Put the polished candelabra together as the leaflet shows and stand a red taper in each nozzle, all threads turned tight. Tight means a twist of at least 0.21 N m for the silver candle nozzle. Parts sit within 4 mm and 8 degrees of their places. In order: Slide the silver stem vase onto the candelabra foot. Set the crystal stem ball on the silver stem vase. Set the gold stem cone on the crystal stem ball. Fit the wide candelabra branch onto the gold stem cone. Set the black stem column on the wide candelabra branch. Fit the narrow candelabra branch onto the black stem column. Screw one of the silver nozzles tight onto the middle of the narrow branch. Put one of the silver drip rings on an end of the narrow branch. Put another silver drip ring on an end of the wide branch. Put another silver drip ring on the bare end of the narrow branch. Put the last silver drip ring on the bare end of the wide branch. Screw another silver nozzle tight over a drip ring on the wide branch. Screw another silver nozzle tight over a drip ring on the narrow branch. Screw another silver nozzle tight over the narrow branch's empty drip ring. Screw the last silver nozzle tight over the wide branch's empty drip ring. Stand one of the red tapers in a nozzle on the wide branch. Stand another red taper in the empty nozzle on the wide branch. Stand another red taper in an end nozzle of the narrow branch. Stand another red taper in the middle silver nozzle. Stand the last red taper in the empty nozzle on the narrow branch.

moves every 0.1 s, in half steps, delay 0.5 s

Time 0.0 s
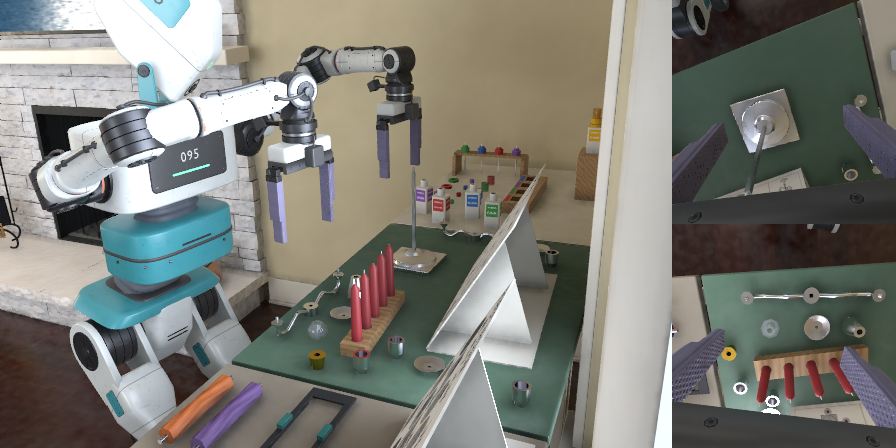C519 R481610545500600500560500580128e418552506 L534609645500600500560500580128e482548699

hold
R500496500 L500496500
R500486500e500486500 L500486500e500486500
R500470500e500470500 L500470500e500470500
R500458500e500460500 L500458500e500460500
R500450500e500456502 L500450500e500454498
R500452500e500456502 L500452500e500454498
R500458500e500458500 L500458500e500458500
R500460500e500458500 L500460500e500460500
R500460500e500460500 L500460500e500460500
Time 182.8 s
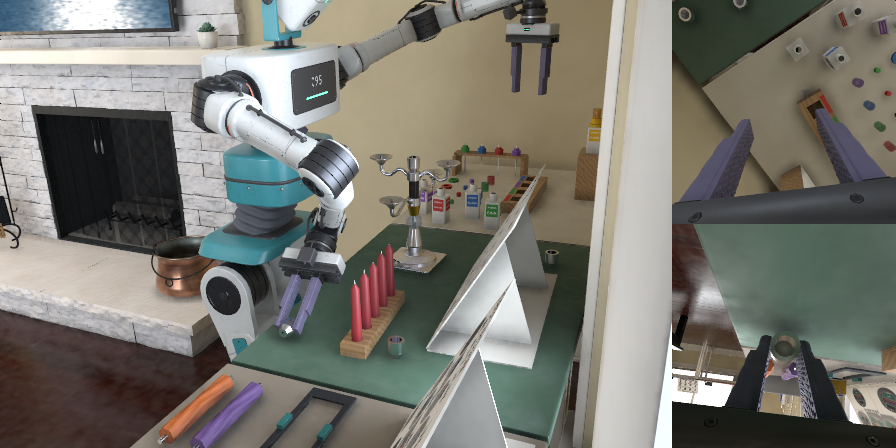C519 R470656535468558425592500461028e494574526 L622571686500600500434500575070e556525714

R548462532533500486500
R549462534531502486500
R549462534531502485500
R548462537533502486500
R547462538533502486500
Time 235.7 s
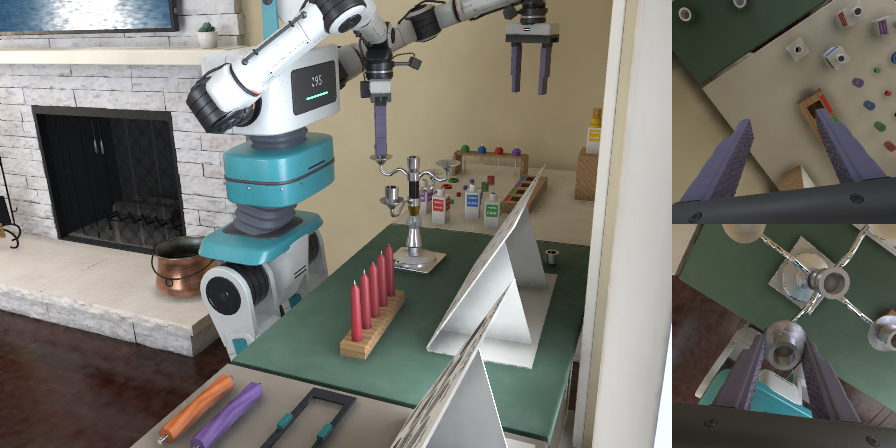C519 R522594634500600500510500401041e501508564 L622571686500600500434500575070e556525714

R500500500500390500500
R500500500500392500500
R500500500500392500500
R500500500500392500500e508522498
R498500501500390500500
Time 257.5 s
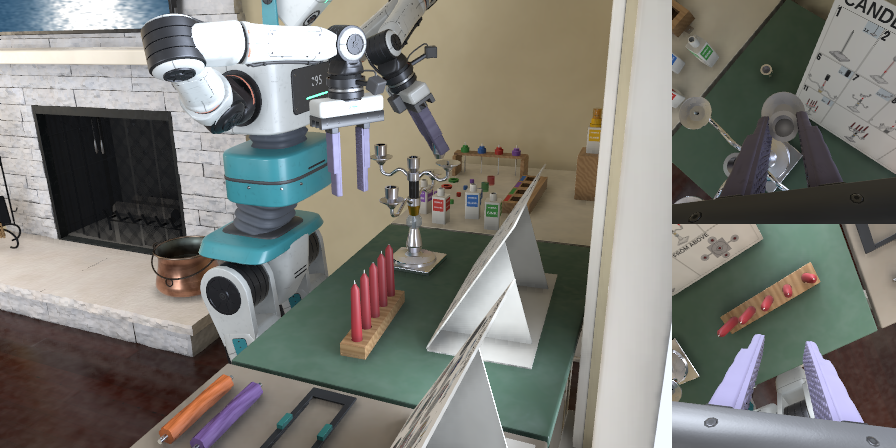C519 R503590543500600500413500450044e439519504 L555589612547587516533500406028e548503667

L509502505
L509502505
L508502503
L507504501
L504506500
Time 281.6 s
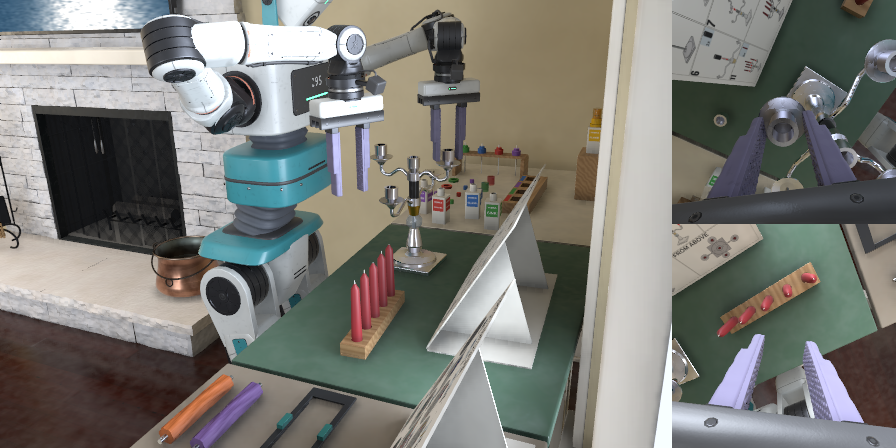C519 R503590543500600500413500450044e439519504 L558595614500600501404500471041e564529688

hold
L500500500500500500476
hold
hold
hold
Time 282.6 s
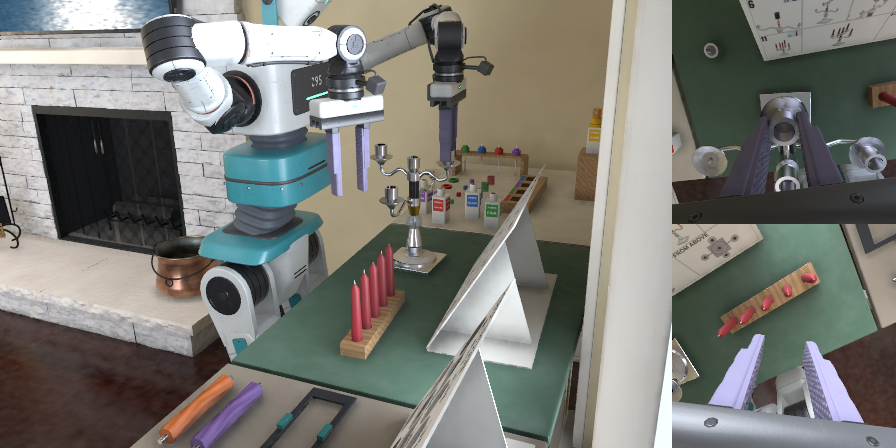C519 R503590543500600500413500450044e439519504 L559594614500600501460500408028e563525688

L499500498500594500500
L499500498498608501500e505516502
L499500498498610501500
L499500498500610500500
L499500498500608500500
L499500498501608502500e504512498
L499500498501610502500
L499500498501610502500
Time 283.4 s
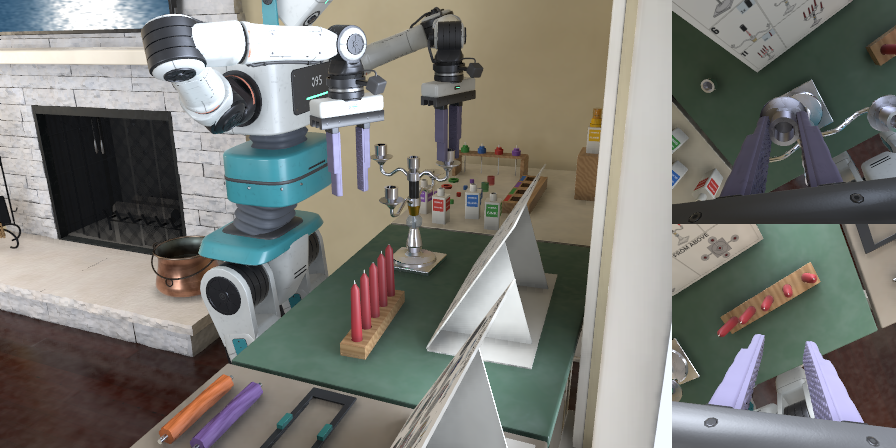C519 R503590543500600500413500450044e439519504 L559594614500600500417500444028e564528688

L497500499501610502500
L497500499501610502500
L497500499501606502500e503510501
L497500499501590502500
L497500499501572502500
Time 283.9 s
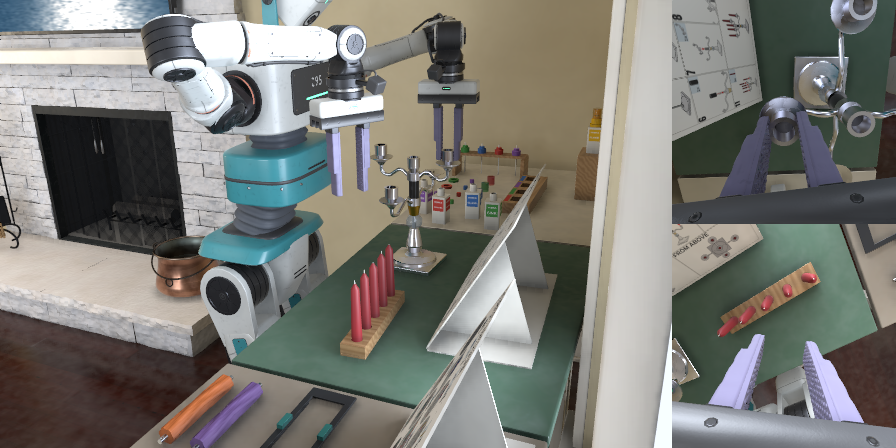C519 R503590543500600500413500450044e439519504 L559595614500600500410500544028e565532688

L497500499501564502500
L497500499500564500500
L497500499500566500500
L500500500500562500500
L504500498500538500500
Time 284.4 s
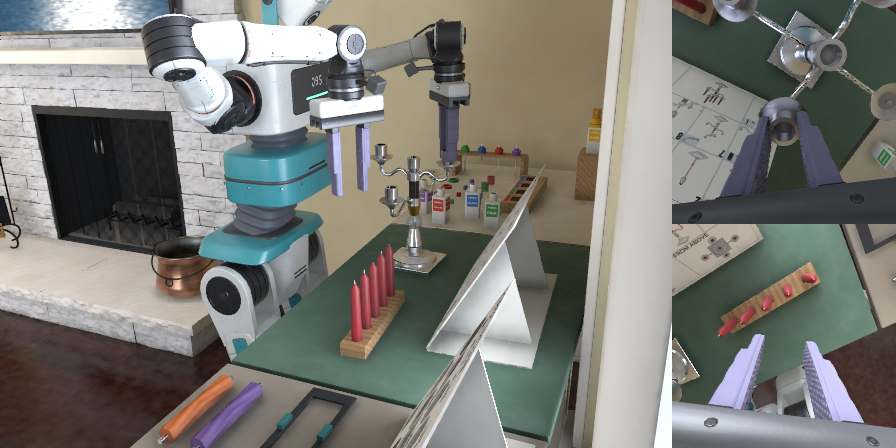C519 R503590543500600500413500450044e439519504 L559595614500600500486500599028e566536688

L501500497500514500500
hold
hold
L499500498500502500514
hold
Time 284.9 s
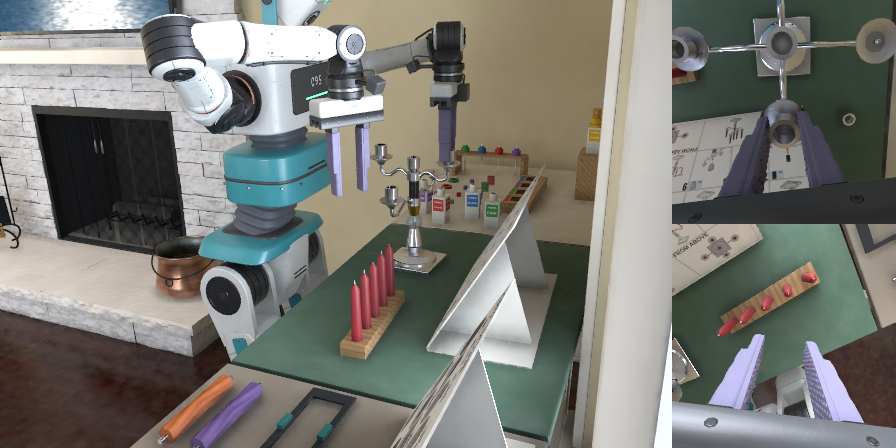C519 R503590543500600500413500450044e439519504 L558595614500600500543500590030e566538688

hold
hold
hold
hold
hold
hold
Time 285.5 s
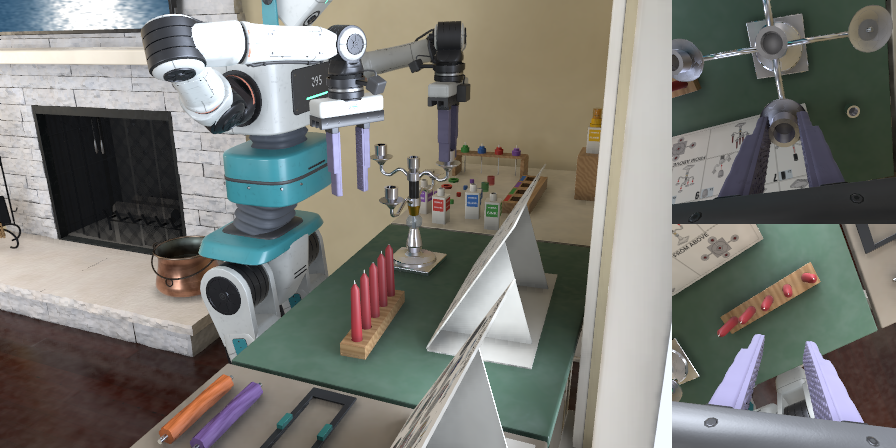C519 R503590543500600500413500450044e439519504 L558595614500600500549500587030e566539687

L503478501
L503458501500498500508e495474498
L506456499500492500500
L515464499500484500500
L534474502500476500500
L550482503500470500500
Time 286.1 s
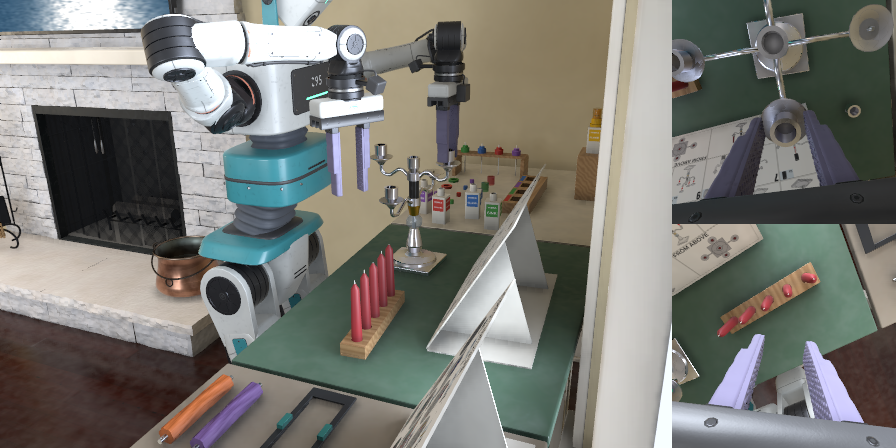C519 R503590543500600500413500450044e439519504 L558595613500600500549500587044e566539687

L558492506500466500500
L560502509499464498500
L560514514501464497500
L558522515502464499500
L553528515500466500500
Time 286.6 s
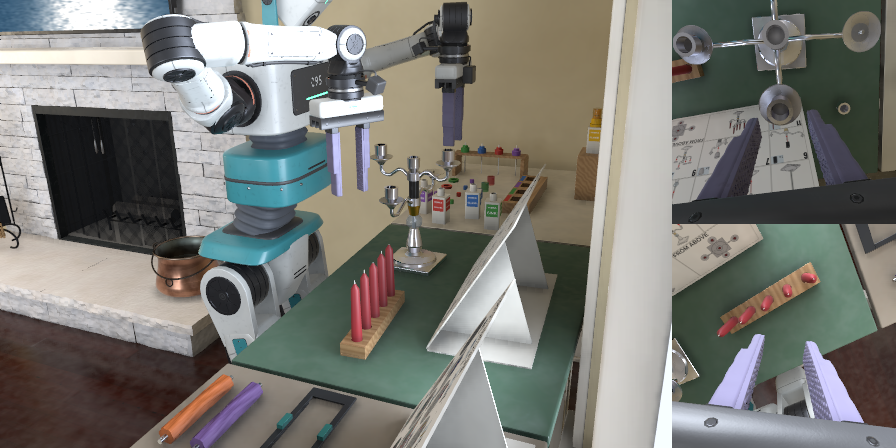C519 R503590543500600500413500450044e439519504 L562585613500600500539500592052e565533687

L548534517499466498500
L542538520499464498500
L537544522500464500500
L533548522500466500500
L528550522499466498500
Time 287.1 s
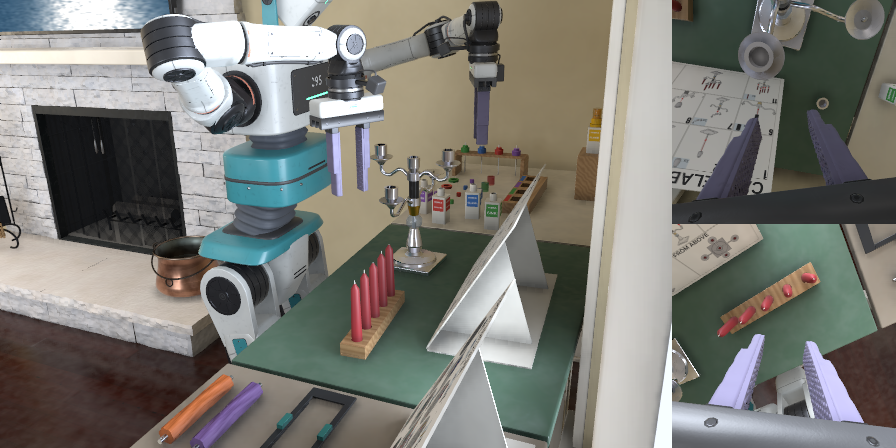C519 R503590543500600500413500450044e439519504 L579586616500600500505500600052e565535688

L524552524499464498500e500518520
L520554524500464500500e499516521
L516554524500466500500
L510556522500466500500
L508558521499464498500
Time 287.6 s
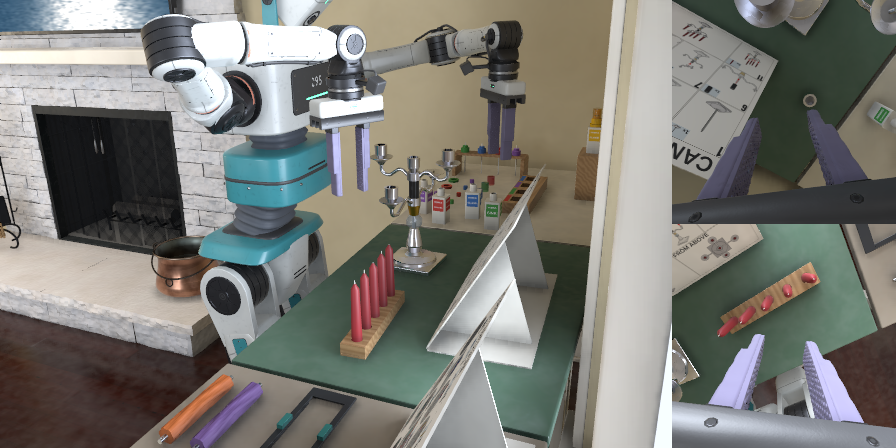C519 R503590543500600500413500450044e439519504 L590597622499600500472500596052e566540692

L508558521499464498500
L505558520500466500500
L503558521500466500500
L500558518500466500500
L500560518500466500500
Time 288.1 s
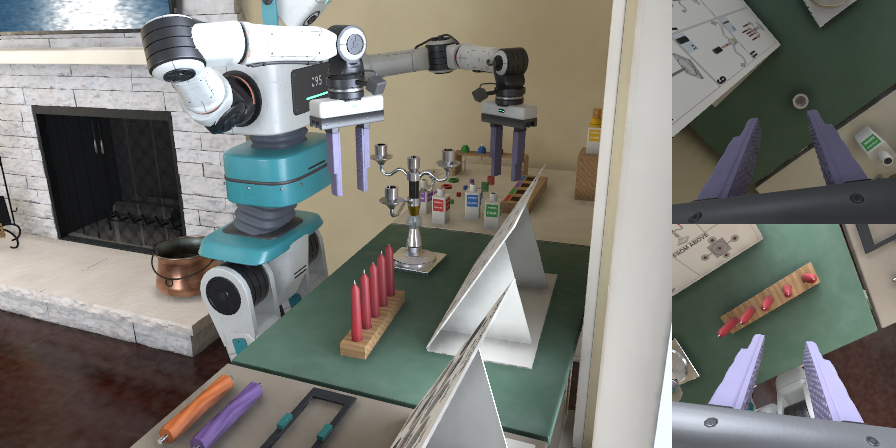C519 R503590543500600500413500450044e439519504 L595613628499600500441500581052e566546697

L498560514500464500500
L498560514500464500500
L499558512500466500500
L499556507499468498500
L497544504499476498500
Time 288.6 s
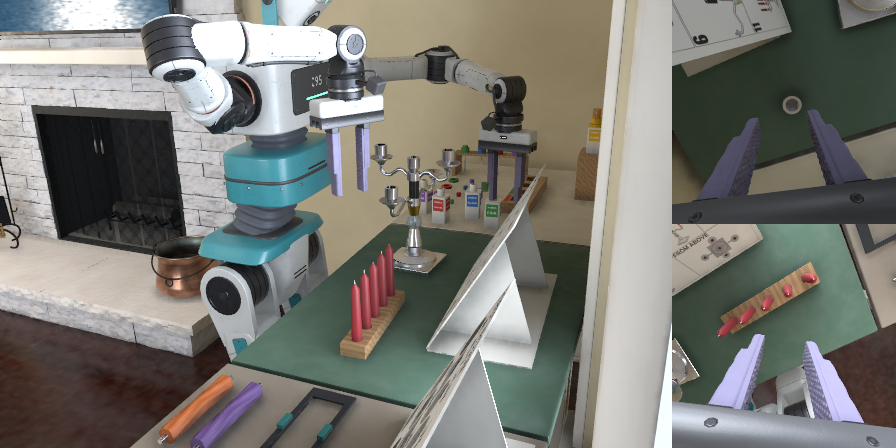C519 R503590543500600500413500450044e439519504 L597629634500600500417500556052e565553702

L499530503500484500500
L500516500500490500500
hold
hold
hold
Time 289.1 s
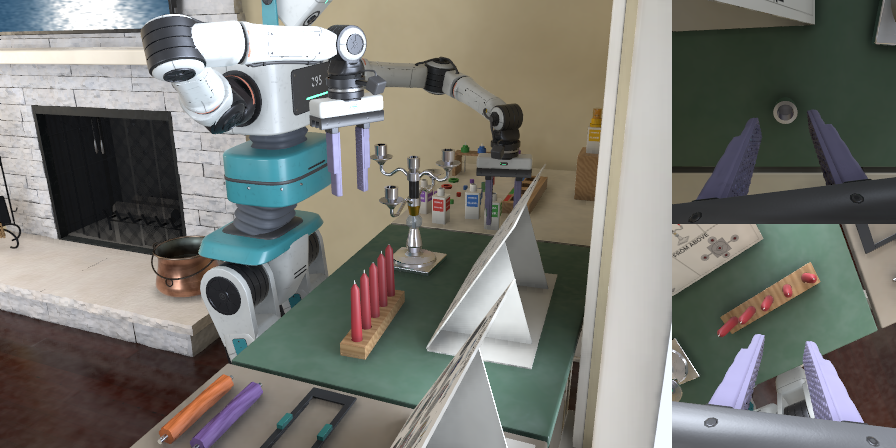C519 R503590543500600500413500450044e439519504 L596646637500600500403500526052e565560703

L499518498500502500500
L499536498e503506488
L499540498500502500500e501510488
L502530499
L500518500
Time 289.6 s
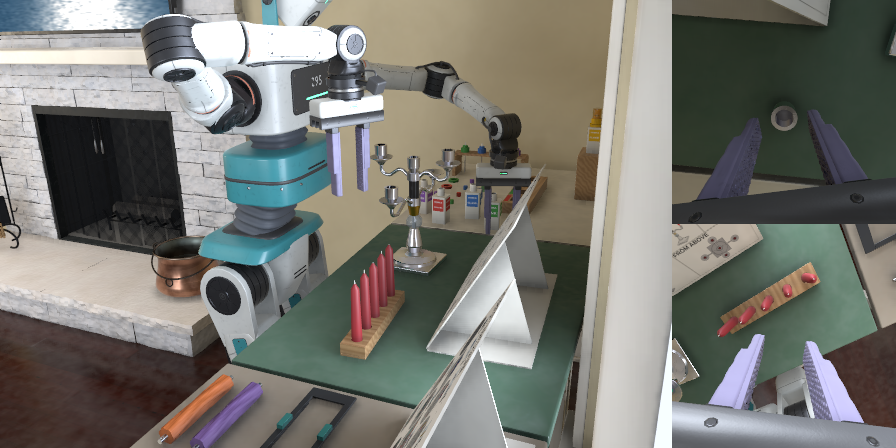C519 R503590543500600500413500450044e439519504 L596650637500600500402500517052e565562703

hold
L500500500
L500500500500500500466
hold
hold
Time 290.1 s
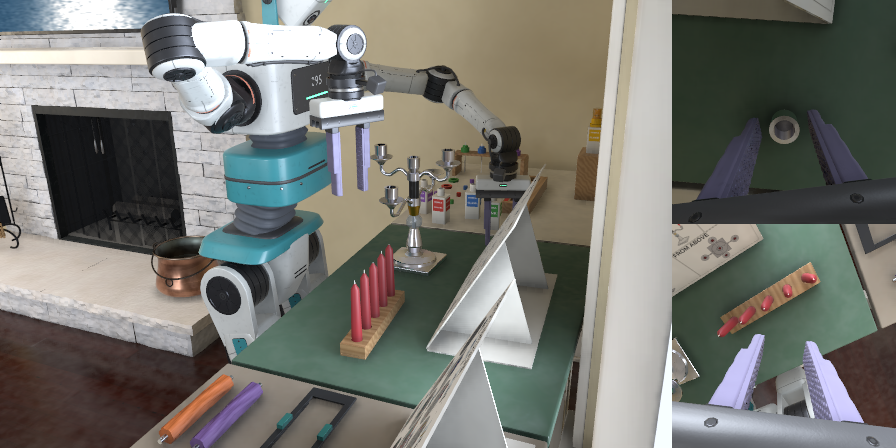C519 R503590543500600500413500450044e439519504 L596658637500600500402500519052e565564700

hold
hold
hold
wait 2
L500480500
L498458501500498500500
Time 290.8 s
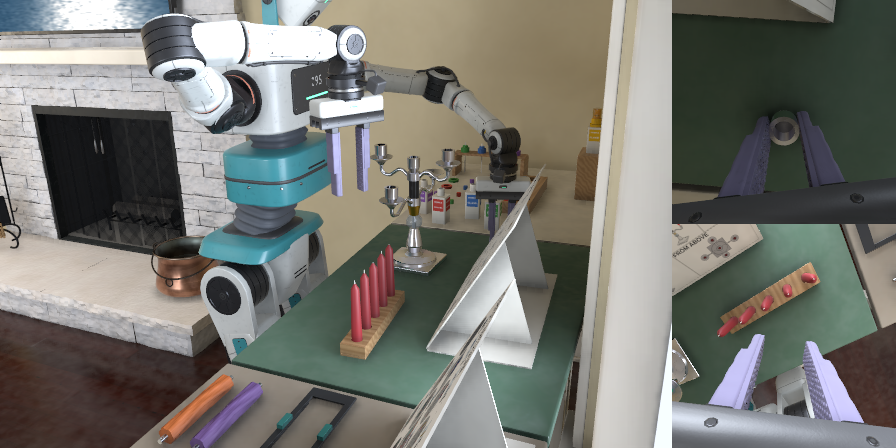C519 R503590543500600500413500450044e439519504 L596658637500600500402500519030e565565700

L496448500500488500500
L491446500501476502500
L486436498500468500500
L481430498500466500500
L478428499501464502500
L474428501501464502500
L471430505500464500500
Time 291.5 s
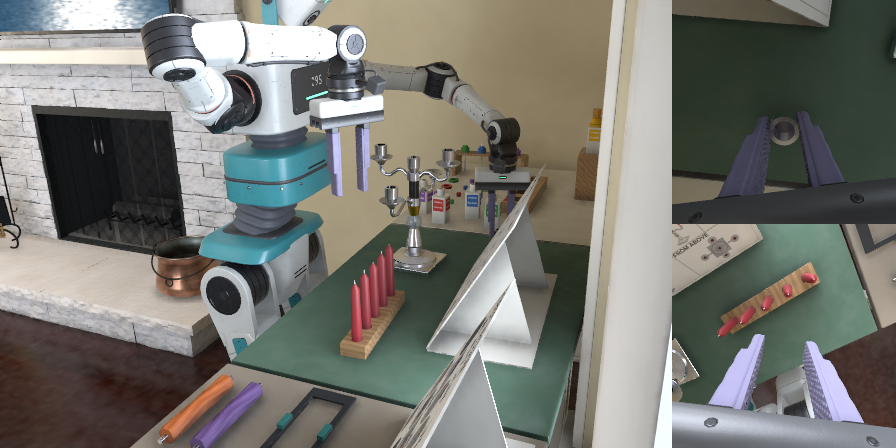C519 R503590543500600500413500450044e439519504 L595651637500600500401500515030e565562702

L469432506500462500500
L466434507501462502500
L462436509501464502500e493470514
L459440511500464500500e491466518
L453444513500464500500e490476520
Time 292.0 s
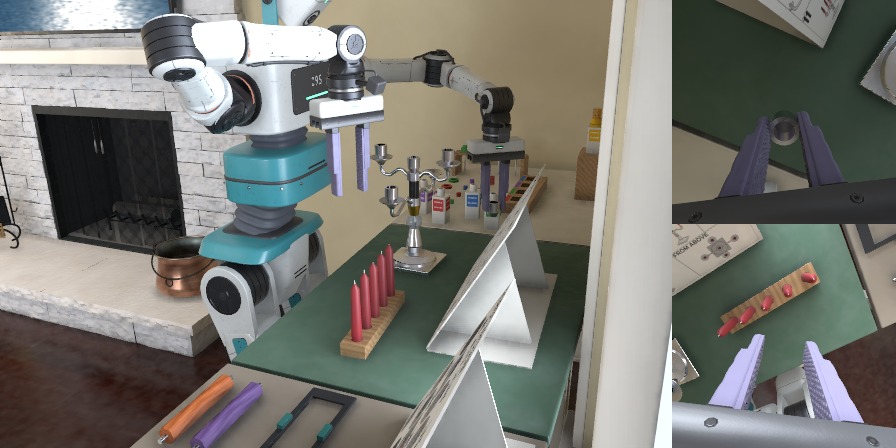C519 R503590543500600500413500450044e439519504 L590632637500600500402500482030e564554707

L449448518501462502500e489484523
L446456521501462502500e486480527
L441466525501464502500
L437476530501464502500
L436488533500464500500
